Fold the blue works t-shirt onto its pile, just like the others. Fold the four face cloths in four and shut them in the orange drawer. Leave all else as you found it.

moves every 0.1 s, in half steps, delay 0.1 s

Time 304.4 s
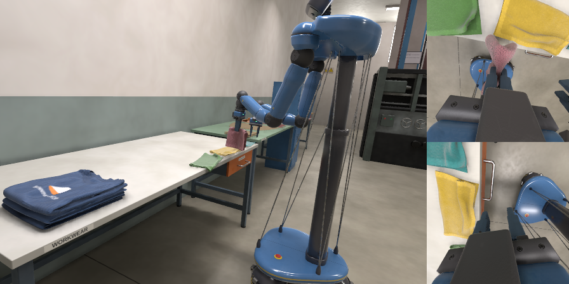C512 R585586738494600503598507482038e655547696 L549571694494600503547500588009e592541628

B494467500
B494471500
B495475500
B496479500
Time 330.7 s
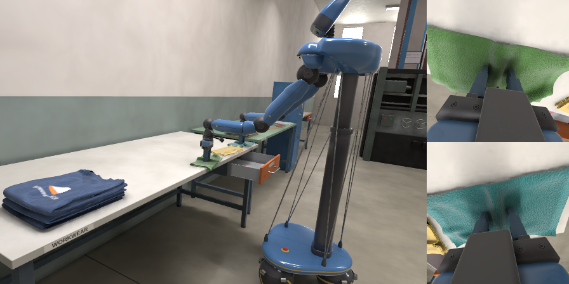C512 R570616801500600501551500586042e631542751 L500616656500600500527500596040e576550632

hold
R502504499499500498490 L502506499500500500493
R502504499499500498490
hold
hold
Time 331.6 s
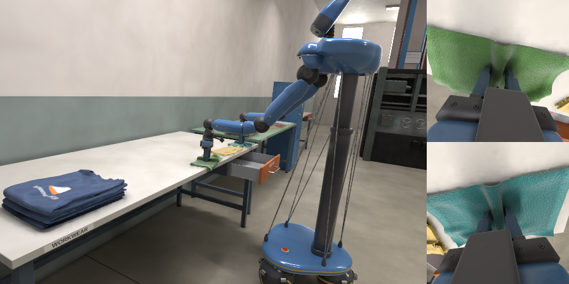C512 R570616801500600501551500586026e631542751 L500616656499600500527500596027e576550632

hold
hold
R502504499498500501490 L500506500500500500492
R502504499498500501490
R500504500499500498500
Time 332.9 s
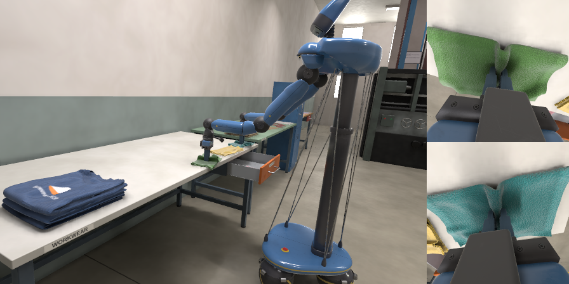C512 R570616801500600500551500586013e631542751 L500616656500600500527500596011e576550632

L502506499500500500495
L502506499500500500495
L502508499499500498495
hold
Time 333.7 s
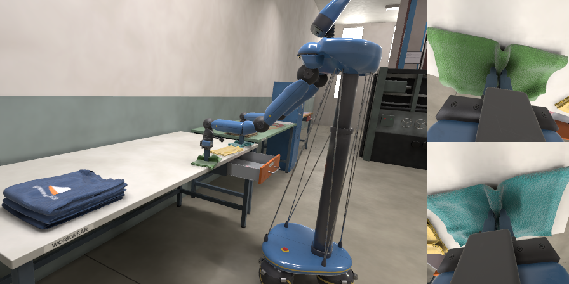C512 R570616801499600501551500586012e631543751 L500616656500600500527500596009e575550632

R500450500501500502500 L500450500502502501500
R500434500501500504500 L502432499503504503500
R504430499503498503500 L504428499501504504500
R504432501503498503500 L504432501501506504500
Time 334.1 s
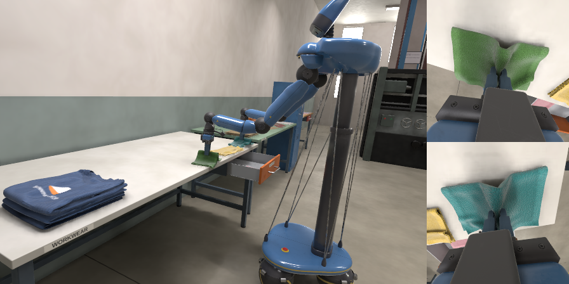C512 R570604801498600501551500586012e633545749 L500604656498600501528499596009e577551632

R502436501501498504500 L503436503503508503500
R507440502502498506500 L505440503504508505500
R515442502504498505500 L511442501504508507500
R525444501504498505500 L521444500504510507500
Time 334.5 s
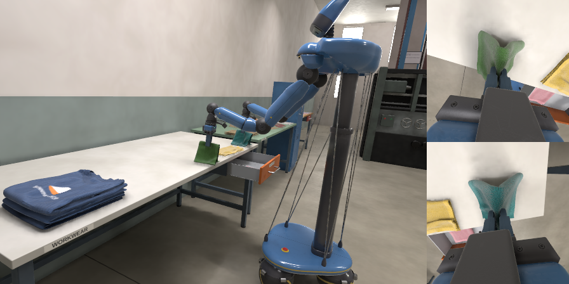C512 R572590802494600504550500587012e635546749 L501590656494600504533499594009e578552631

R534444503504498507500 L528446503502514508500
R540450503505498509500 L532450504502514508500
R534462503504498507500 L526462503502512508500
R525476501503498503500 L519476501502510506500
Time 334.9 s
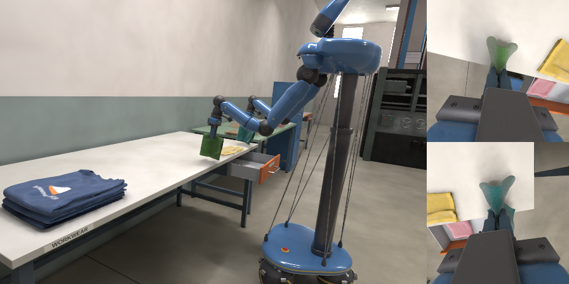C512 R579579802487599507548500588012e640550747 L507579657488599507542499591009e582554631

R513488501501498502500 L509488502
hold
L500500500
hold
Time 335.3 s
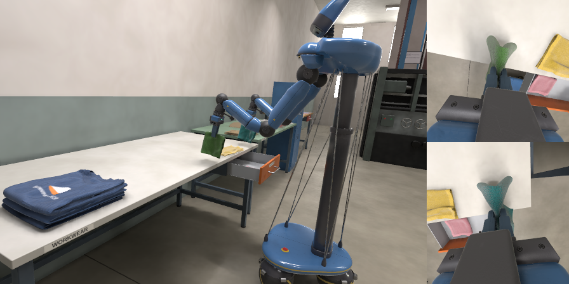C512 R581576802486599507547500588012e642551747 L508577657486599507544499590009e584555631

hold
hold
L500500500500502500500
hold
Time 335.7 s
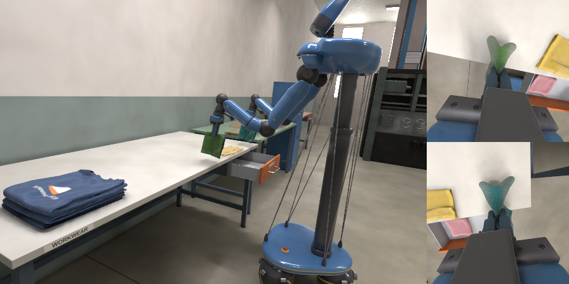C512 R582576802486599507547500588012e642551747 L509577657486599507544499590009e584555630

hold
hold
hold
hold
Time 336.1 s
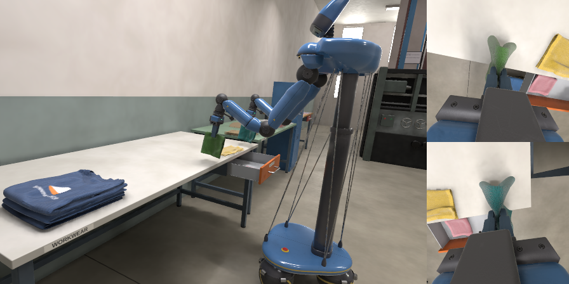C512 R581576802486599507547500588012e642551747 L508577657486599507545499590009e584555631

hold
hold
hold
hold
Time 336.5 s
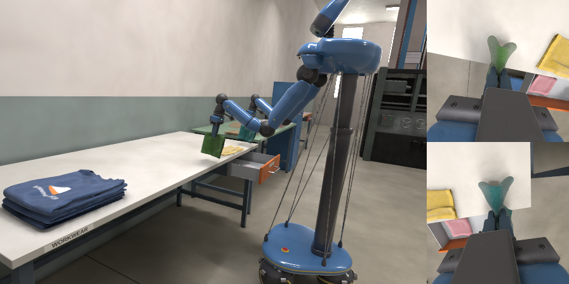C512 R581576802486599507547500588012e642551747 L508577657486599507545499590009e584555631

hold
hold
hold
hold
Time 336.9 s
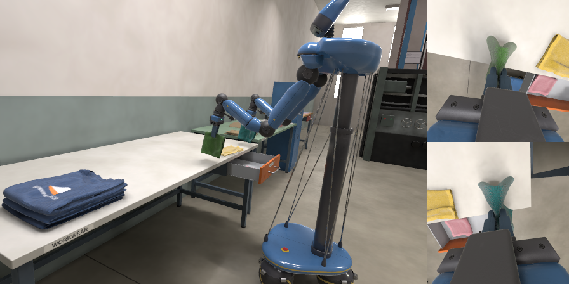C512 R581576802486599507547500588012e642551747 L508577657486599507545499590009e584555631

hold
hold
hold
hold
hold
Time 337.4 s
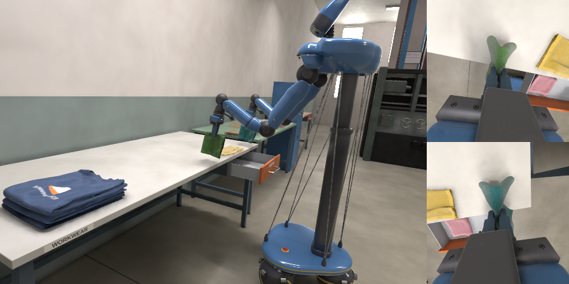C512 R581576802486599507547500588012e642551747 L508577657486599507545499590009e584555631

hold
R506498500 L504498499
R515498500502500501500 L506500498502500501500
R526500503503500503500 L510500499504500505500
R539500506502500506500 L516500498504498507500
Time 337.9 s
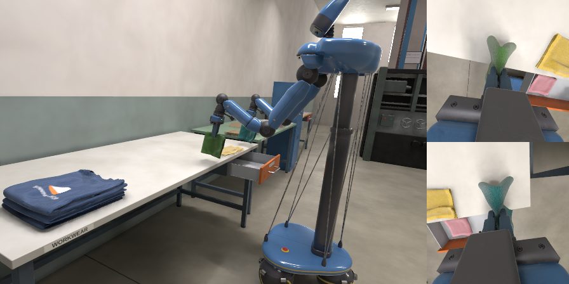C512 R583576802486599508547500588012e643552747 L509577657486599508544499590009e585556630

R554500506502500506500 L522502498506496507500
R565504509504500505500 L528504496506494507500
R572508511504500505500 L532506497507492509500
R577508510 L539508498507490509500
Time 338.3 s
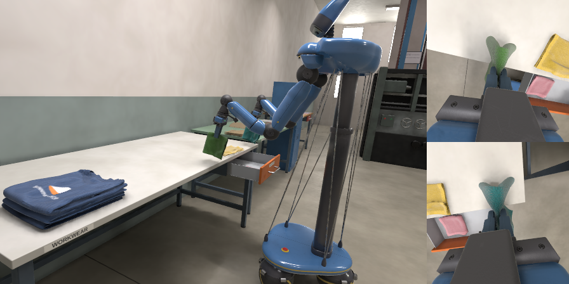C512 R594577804482598510547500588012e651556744 L513578656480597511541498591009e591559628

R577510510501500502500 L543510497507486504500
R574514511502500501500 L547510497506484500500
R567516511502500501500 L551512498506482498500
R561518510 L551514498508478498500
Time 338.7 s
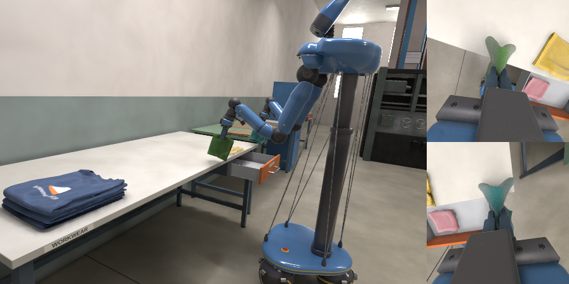C512 R610579806479597511547500588012e660561740 L523580656475596514532495595009e602564625

R559528511497500497500 L549514499508476498500
R557538511496500493500 L546516500507476496500
R550548509495500491500 L540518502507476494500
R544556509494500487500 L536520503504476493500
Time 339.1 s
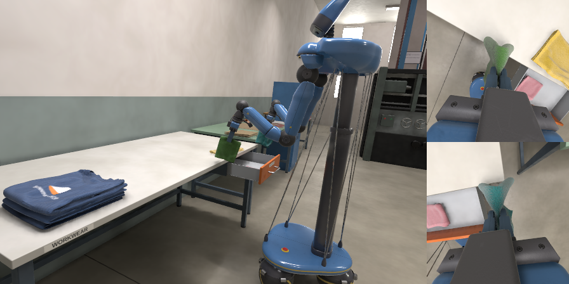C512 R624586808481598510547500588012e666563738 L534583655475596514515490598008e613566622

R530554504494500487500 L534522503504474491500
R516550500497502488500 L532526504503472487500
R501544489497500490500 L530526504500472485500
R489540476500500492500 L528526503500474485500
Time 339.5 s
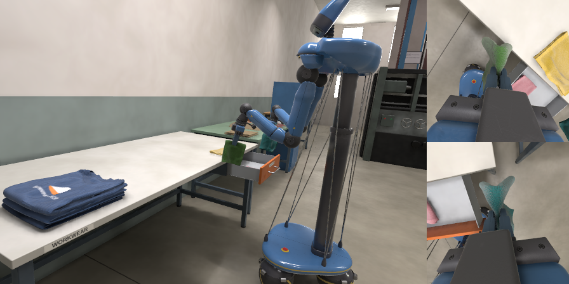C512 R631597809489599506548500588012e668563736 L541588656479597512495487599008e619567620

R480538466500500492500 L523524502498476486500
R479536460502500491500 L521520502497478488500
R478534458502500491500 L515514502498484492500
R478532458502502493500 L509510502500490494500
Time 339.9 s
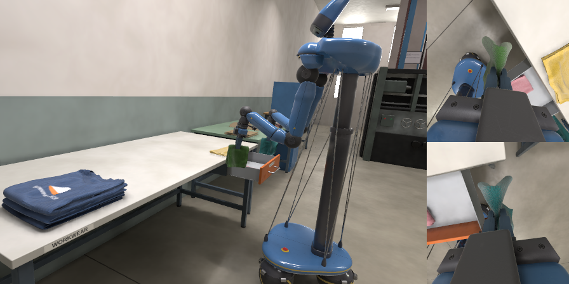C512 R627606803496600506547497588012e668564731 L547593657487599507476490597008e620567620

R478532456504502493500 L504504501
R477532454506500490500 L502500499499498498500
R477530452508500492500
R475528453509500493500 L500500500
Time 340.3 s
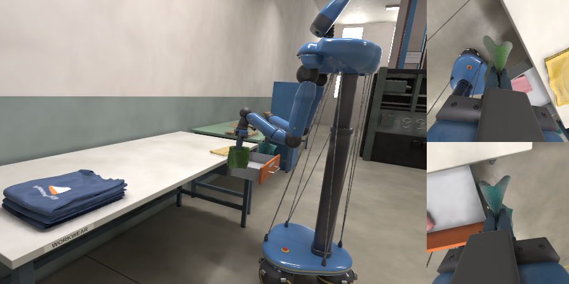C512 R622614793503600509548491587012e668566725 L548595657490599506472491596008e620567620

R477528454507500494500
R478530456507500496500
R478530456507500496500
R478528458507500496500
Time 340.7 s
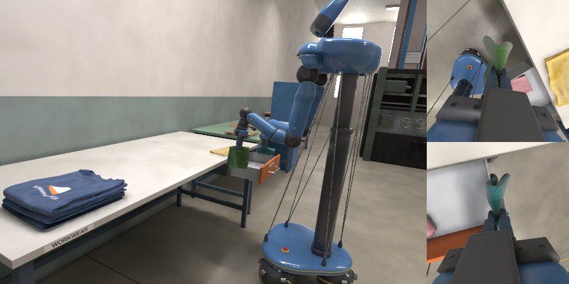C512 R617620783508599515547483587012e670567720 L548595657490599506472491596008e620567620

R478528458507500496500 L500500500
R478528458508500498500
R478530458506500498500
R478534458505498496500
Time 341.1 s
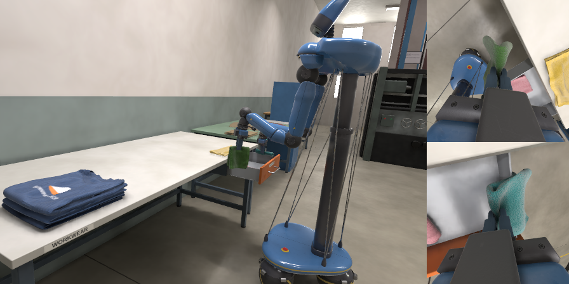C512 R612627774511597521546476585011e671567717 L548595657490599506472491596008e620567620

R479534460505498496500
R479534460504500499500
R479534462504500499500
R482532464504500499500
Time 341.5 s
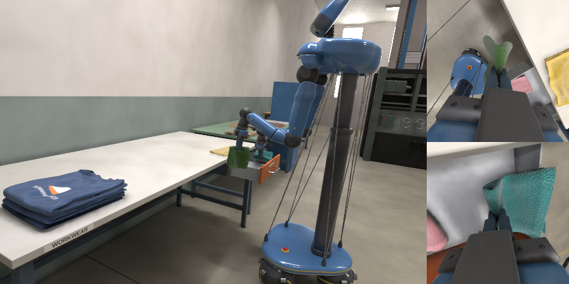C512 R607634765514596525545471584011e670567715 L548595657490599506472491596008e620567620

R482528465504500499500
R483526467504500499500
R486522471504500499500
R489518476
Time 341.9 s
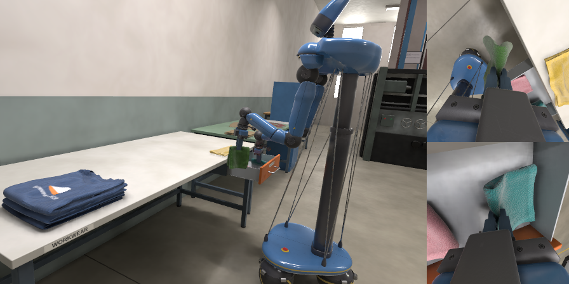C512 R603641758515595529545468583011e667567715 L548595657490599506472491596008e620567620

R491514482
R492510486500500500500
R493506491
R496504495
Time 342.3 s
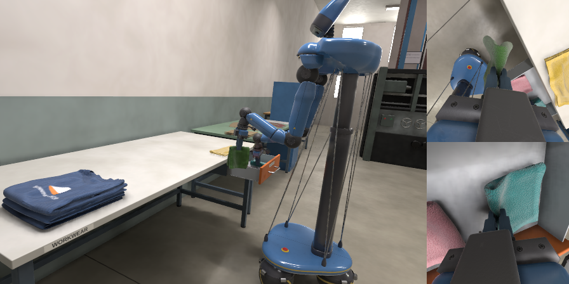C512 R600644753515594530545466583011e665566715 L548595657490599506472491596008e620567620

hold
hold
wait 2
R499500496500500500518
R495500491498500501537
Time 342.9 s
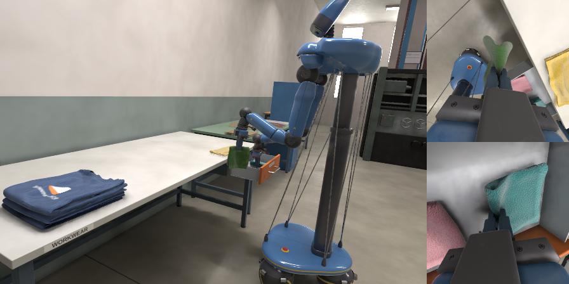C512 R600645753515594530545466583010e664566715 L548595657490599506472491596008e620567620

R494498487496500501500
R494496487494500502500
R495496491
R496496495497500503500
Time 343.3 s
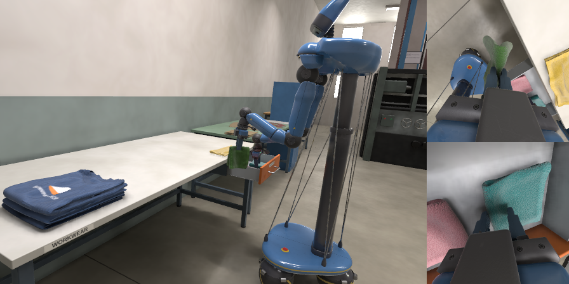C512 R599645750515595528545469584046e664566715 L548595657490599506472491596008e620567620

R497494497497500503500
R499490498
R499480496498500501500
R498470494496500501500
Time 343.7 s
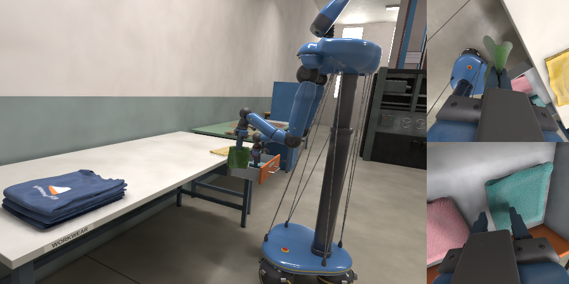C512 R598643749513596526545471584047e665566715 L548595657490599506472491596008e620567620

R498460492495500504500
R495452489495500504500
R492444488495502504500
R492438486493502504500
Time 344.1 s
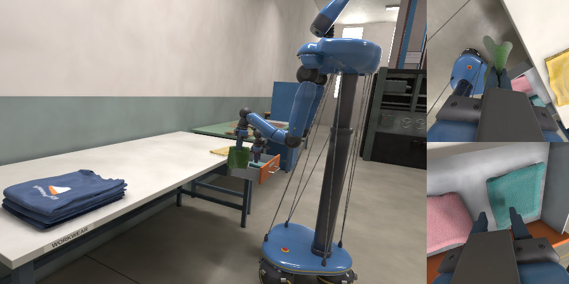C512 R597635748511597523546475585047e667567714 L548595657490599506472491596008e620567620

R489430482491502507500
R485424481492502508500
R482424478492502508500
R477430477491504507500
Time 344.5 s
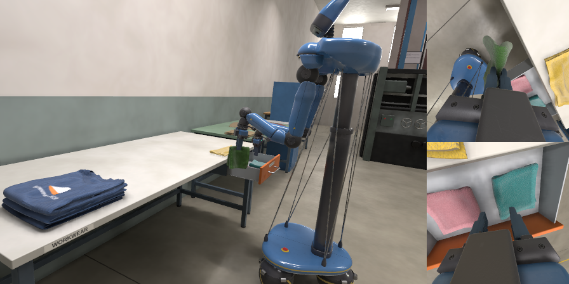C512 R595620744506598517548482586047e668567714 L548595657490599506472491596008e620567620

R468440475493504506500
R458448476493504504500
R440452479491502505500
R422458480491502505500
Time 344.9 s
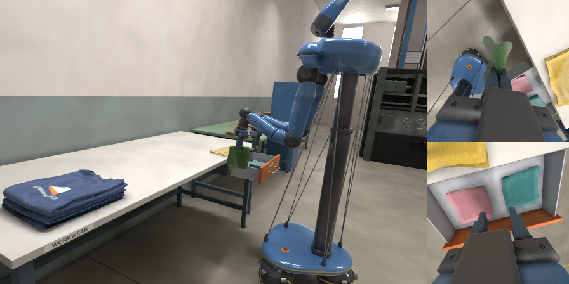C512 R588606739502599511551489585047e663566715 L548595657490599506472491596008e620567620

R410466483493502504500
R406474484495504504506 L500500500500498500500
R409484488494504502500
R412494489494502502513
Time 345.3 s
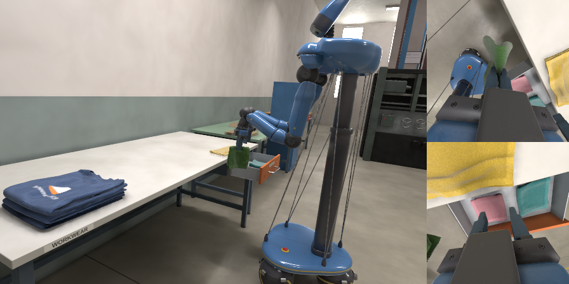C512 R569598735499600506553495584047e645561717 L548595657490599506472491596008e620567620

R411500491496502501500
R411502493496504501500
R418504496496504501500
R427508497496502499500
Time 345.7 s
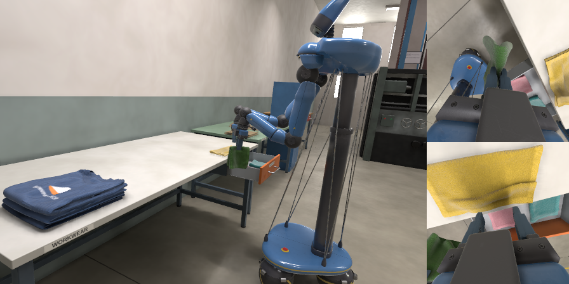C512 R549598733500600502555498583060e628551719 L548595657490599506472491596008e620567620

R446508500
R467504501
R486502502
hold
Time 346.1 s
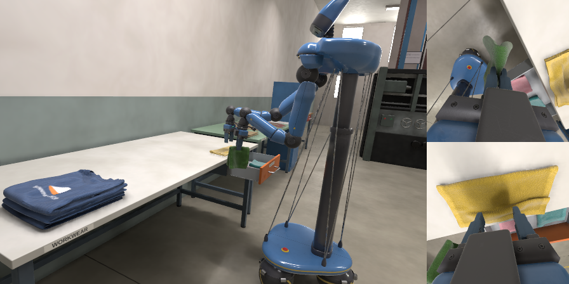C512 R537600733501600500556499583060e616541721 L548595657490599506472491596008e620567620

hold
R502500499
L501502496
L509514473
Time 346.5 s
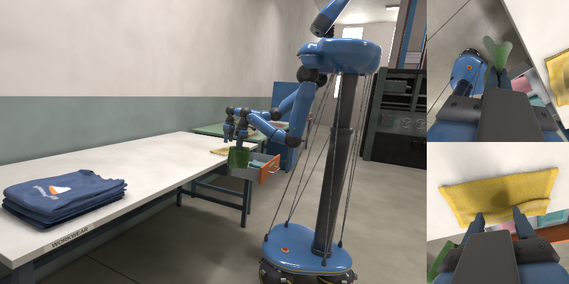C512 R537600733500600501556500583060e616541721 L548595657490599506472491596008e620567620

L512520461
L495500518
L478480572
L497496518
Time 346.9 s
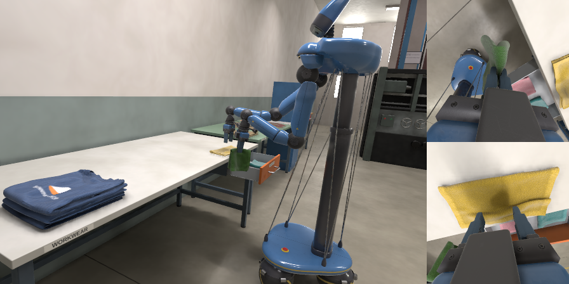C512 R537599733500600501556500583060e616541721 L548597655489599507472491595008e622567619

L517518441
L506502484
L483476561
L488480541
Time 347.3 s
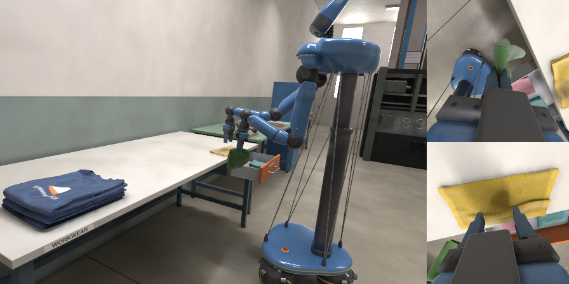C512 R537600733500600500556500583060e616541721 L548597655490599507472490595008e622567619

L505498482
L510504468
hold
hold
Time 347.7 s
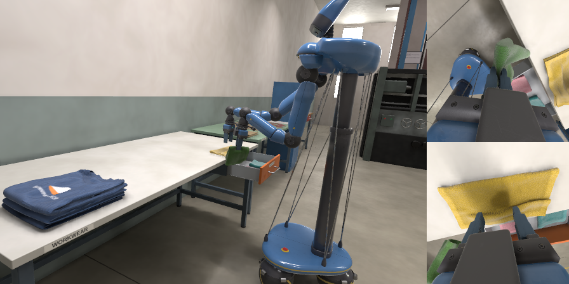C512 R537600733500600500556500583060e616541721 L548595658490599506472491596008e620567620

hold
hold
hold
L500498500
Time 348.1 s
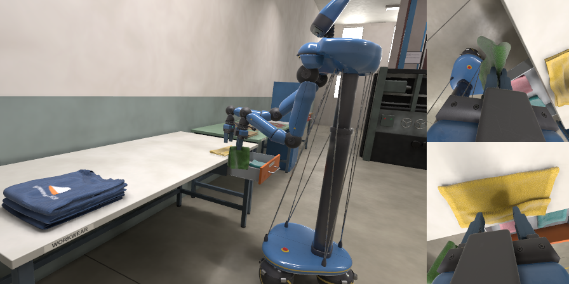C512 R537600733500600501556500583060e616541721 L548595657490599506472491596008e620567620

hold
hold
hold
hold
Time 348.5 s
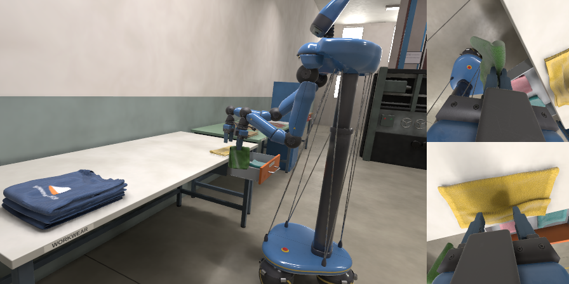C512 R537600733500600501556500583060e616541721 L548595657490599506472491596008e620567620

hold
hold
hold
hold
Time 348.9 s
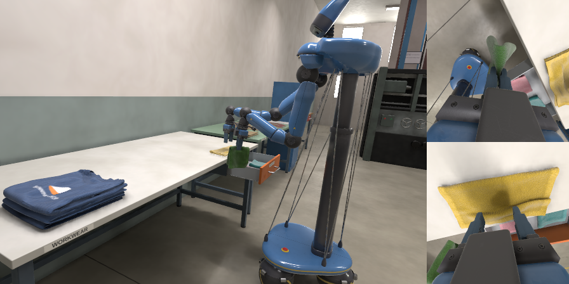C512 R537600733500600501556500583060e616541721 L548595657490599506472491596008e620567620

hold
hold
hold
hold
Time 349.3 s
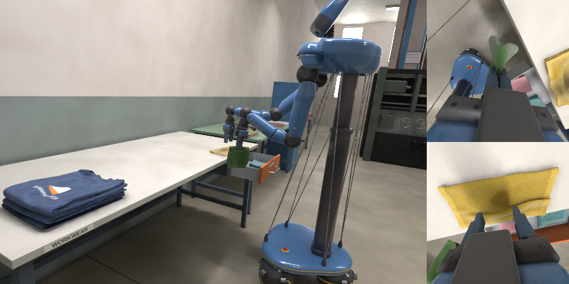C512 R537600733500600501556500583060e616541721 L548595657490599506472491596008e620567620

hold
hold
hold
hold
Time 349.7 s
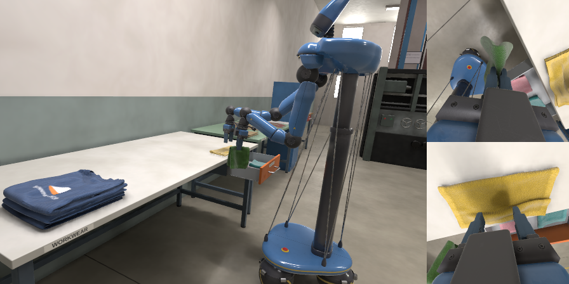C512 R537600733500600501556500583060e616541721 L548595657490599506472491596008e620567620

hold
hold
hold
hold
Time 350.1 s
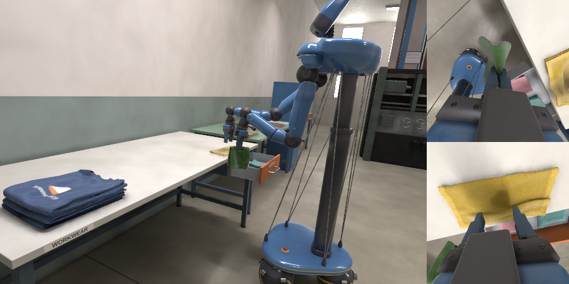C512 R537600733500600501556500583060e616541721 L548595657490599506472491596008e620567620

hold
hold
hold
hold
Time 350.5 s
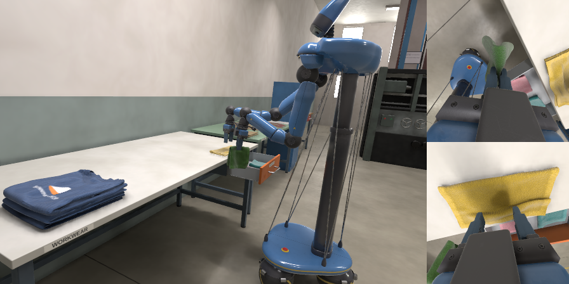C512 R537600733500600501556500583060e616541721 L548595657490599506472491596008e620567620

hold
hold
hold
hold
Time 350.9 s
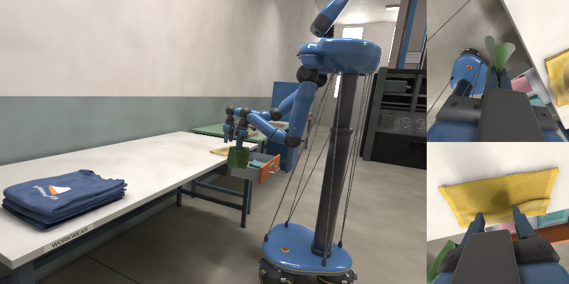C512 R537600733500600501556500583060e616541721 L548595657490599506472491596008e620567620

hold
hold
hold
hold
